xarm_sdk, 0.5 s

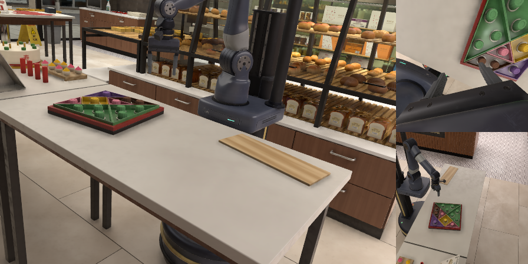R 354 -136 1002, -1 0 -100, 73 -68 -1, 80. Base. Camera 1285 745 1269, -75 -55 -36, -62 78 11
arm.set_servo_cartesian([354.1, -136.1, 1001.6, -179.6, 0.3, 47.1])
arm.set_gripper_position(614)
base.move(0.0, 0.0, 0.0)

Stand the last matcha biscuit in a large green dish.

finish()
